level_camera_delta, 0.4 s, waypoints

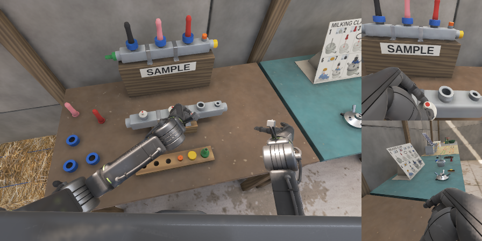R 316 525 305, -15 67 73, 98 0 19, 60, tips 13 -11 103, 13 88 104, 5 37 62, -9 33 55, -18 32 51. L 37 542 367, 61 72 33, 47 1 -88, 3, tips 13 -26 105, 14 -47 106, 6 -37 55, -8 -35 49, -18 -34 45. Base. Head 1 58. Camera 710, 0 85 53, 100 0 0

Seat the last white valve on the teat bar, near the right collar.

R500500500500500500499t500500500i500501500m500499500r500500500l500500500 L543493563500502500497t501487496i502513495m500499497r500499497l500499498 B500500500
